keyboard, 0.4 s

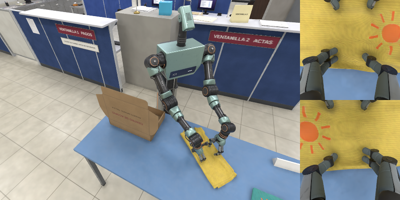R 351 1099 588, 29 95 5, 35 -6 -94, 60, tips 0 -39 145, 12 38 147, -12 38 147. L 469 1099 633, -25 96 -15, -36 5 93, 60, tips 0 39 145, 12 -38 147, -12 -38 147. Base. Camera 1122, -1 67 74, 100 2 0

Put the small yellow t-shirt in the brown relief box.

R> d1 f3 L> f3 thumb 0 1 0
